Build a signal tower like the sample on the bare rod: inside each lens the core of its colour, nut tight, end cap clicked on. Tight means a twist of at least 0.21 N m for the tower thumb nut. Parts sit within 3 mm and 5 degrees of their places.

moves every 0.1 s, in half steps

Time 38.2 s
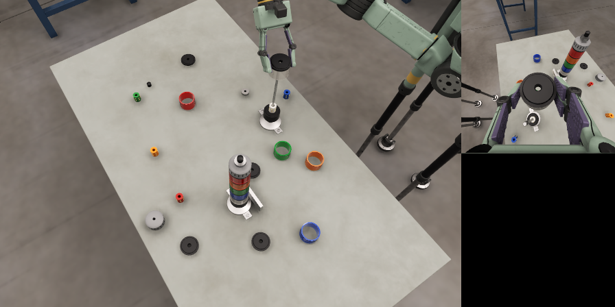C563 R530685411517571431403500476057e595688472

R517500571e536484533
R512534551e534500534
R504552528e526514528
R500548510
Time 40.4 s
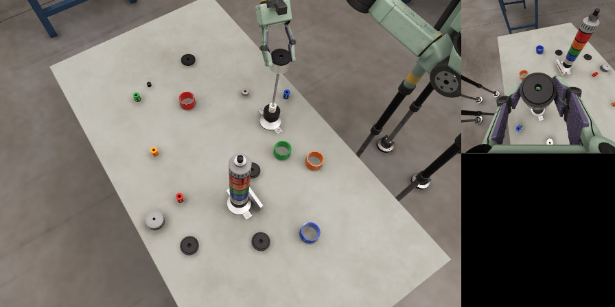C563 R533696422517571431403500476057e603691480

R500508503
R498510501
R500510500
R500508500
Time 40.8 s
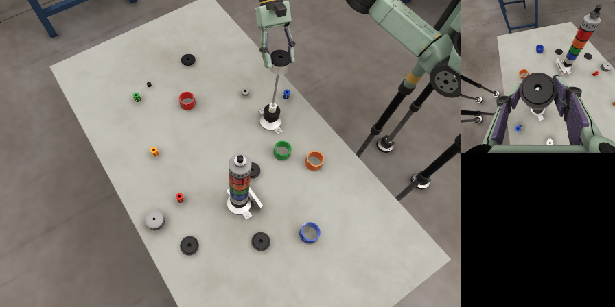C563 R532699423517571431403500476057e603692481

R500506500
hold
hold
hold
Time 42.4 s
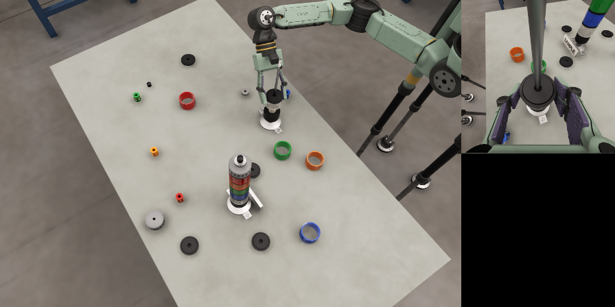C563 R533745423517571431403500476057e608717486

R498560501
R500540500
R500524500
R500514500
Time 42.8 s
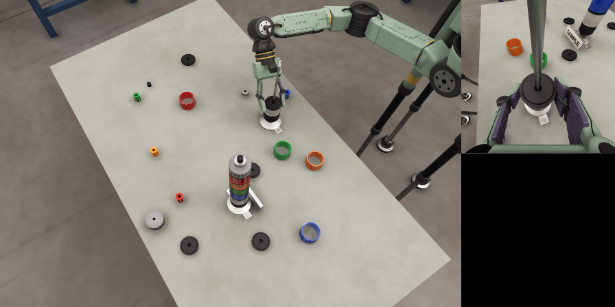C563 R533754423517571431403500476057e609722486

R500510500
R500508500
hold
hold
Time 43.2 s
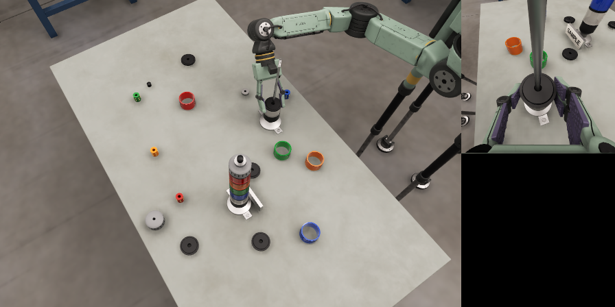C563 R533755423517571431403500476057e609723486

R500500500500500500519
hold
hold
hold
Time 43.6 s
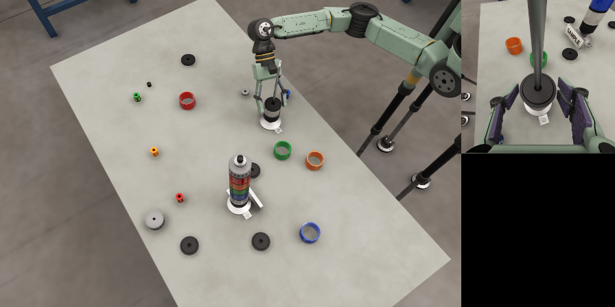C563 R533755423517571431403500476075e609723486

hold
hold
R500498503
R495484519
R488470540
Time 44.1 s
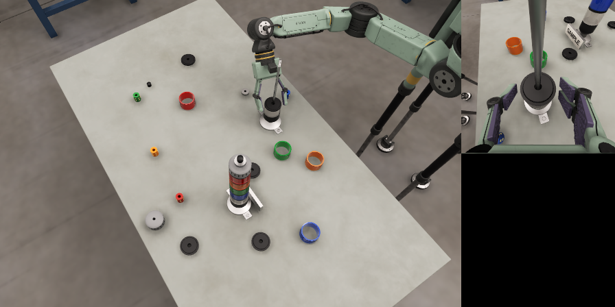C563 R532754425517571431403500476076e609722486

R482468565500494500500
R481476583500486500470
R507504588499478498500e485476491
R540530581499472498500e508478507
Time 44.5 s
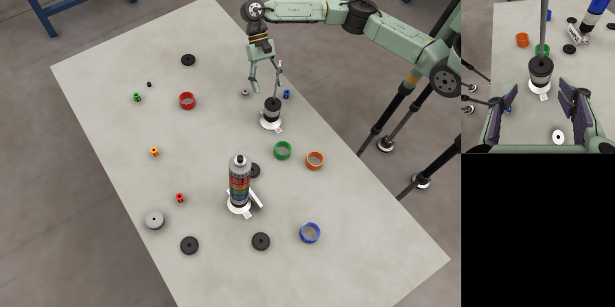C563 R530749441523570433406500467072e606717484

R563544575500468500500e527468522
R571548559501470502500e534468527
R559546538503478500500e530486522
R541540514502486499500e520506513
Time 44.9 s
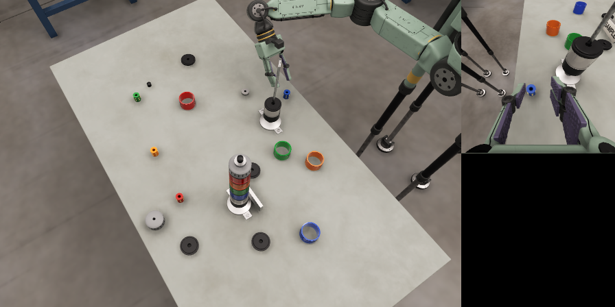C563 R544759453536571439414499449046e612712489

R524534499e513516507
R512522496500498500500e509506505
R505512496e501504502
R500504497
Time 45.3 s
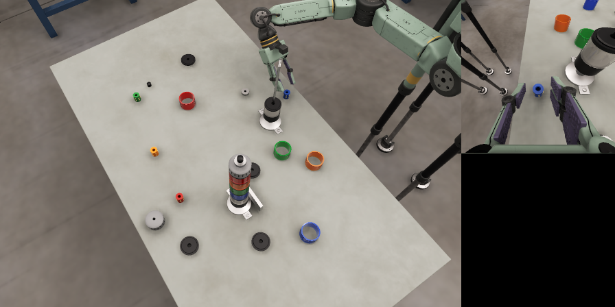C563 R547765453538570440416500446046e614714490

hold
R500502500
hold
R500500500
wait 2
R502508496
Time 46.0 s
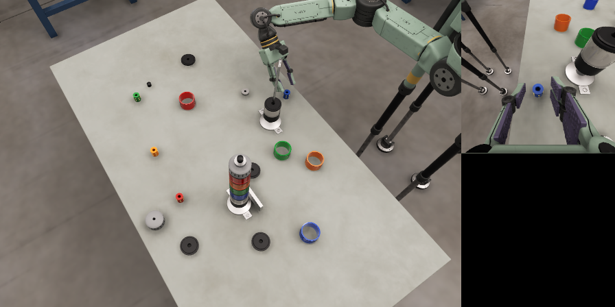C563 R547765453538570440416500446046e614714490

R504518495
R505524494
R505526494
R505524494
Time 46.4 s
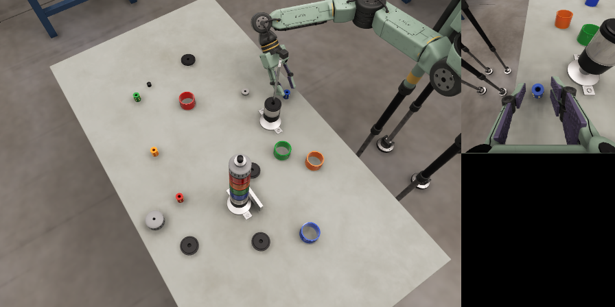C563 R548770451538570440416500446046e615717490

R504520495
R502512496
R502508499
hold
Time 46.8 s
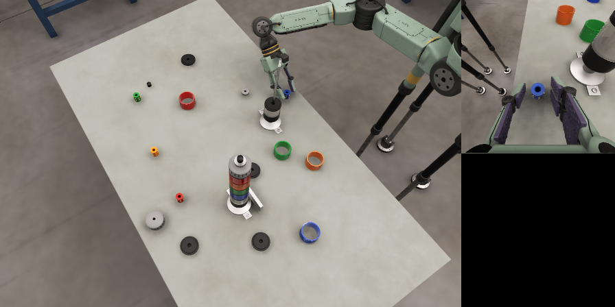C563 R549773450538570440416500446046e615718490

hold
hold
R500500500500498500472
hold
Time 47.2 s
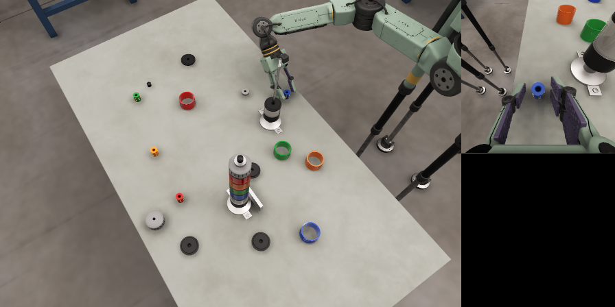C563 R549773450538570440416500446044e615718490

hold
hold
hold
hold
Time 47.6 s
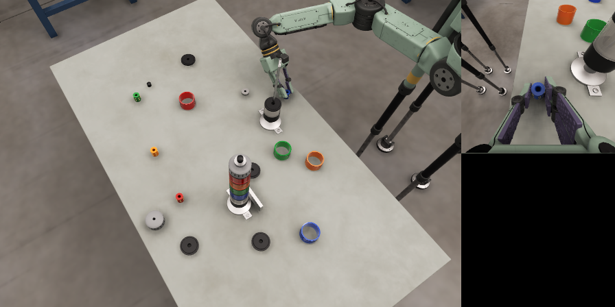C563 R549773450538570440416500446023e615718490

hold
hold
R500486500500500500493
R499464498500500500504
R496436498
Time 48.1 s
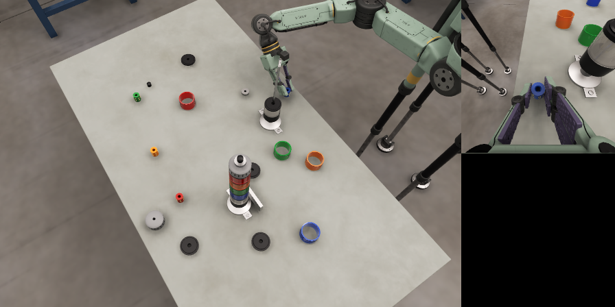C563 R549768450538570440416500446023e615717491

R493412498
R489402493e490444497
R486400488500498500500e483426491
R490400480e490426490
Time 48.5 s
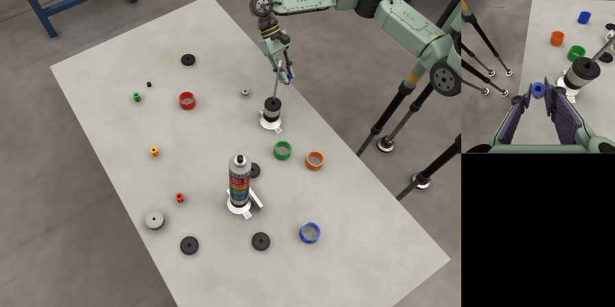C563 R546746449538571441416500445023e613705490

R497400470
R505404464499502498500
R508406458499504498500
R512408453500504500500
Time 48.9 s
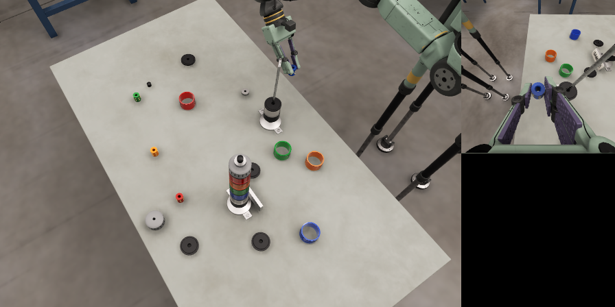C563 R547725440538571440415500447023e613693489

R513410452500504500500e507450492
R514410449499506498500e508448491
R512410447499508498500e507452489
R507410447497508500500e501454484
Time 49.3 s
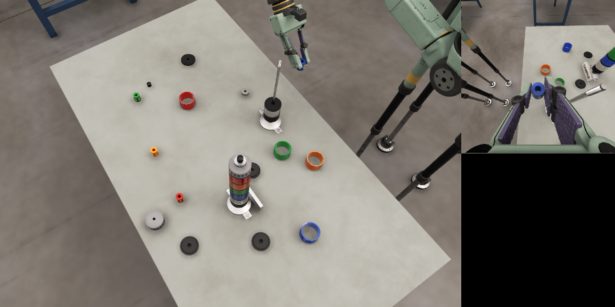C563 R550706429535571439413500451023e615682487

R498412448497510500500e491464482
R476416450500514500500e479470473
R451430457500520500500e466470463
R440450465499520498500e467476460
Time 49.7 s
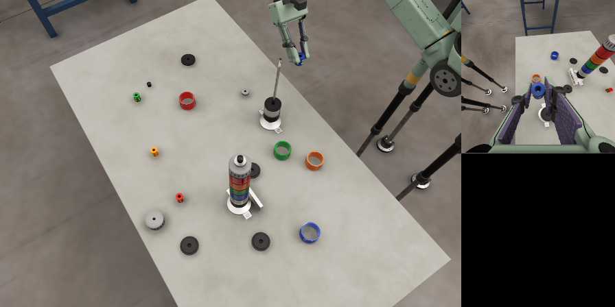C563 R543689419528571435408500461023e610674481

R443474478498518501500
R456494489498514501500
R472506496500510500500
R486512498
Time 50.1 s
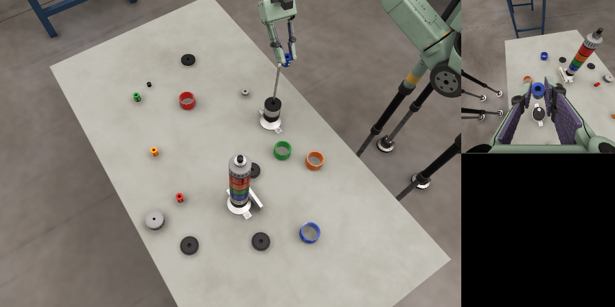C563 R535687416522571433405500469023e605673476

R494508499
R498504501
R500502500
hold
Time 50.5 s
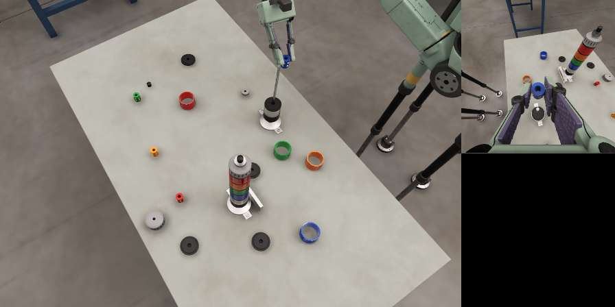C563 R534688416522571433405500469023e605673476

hold
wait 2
R495500516
R490500533
R490502533
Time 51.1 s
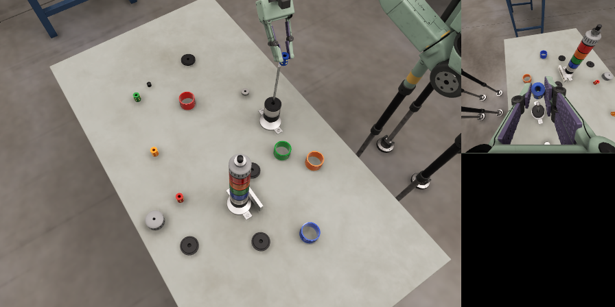C563 R533688420522571433405500470023e605674476

R493504523
R495504514
R498506507
R498510501
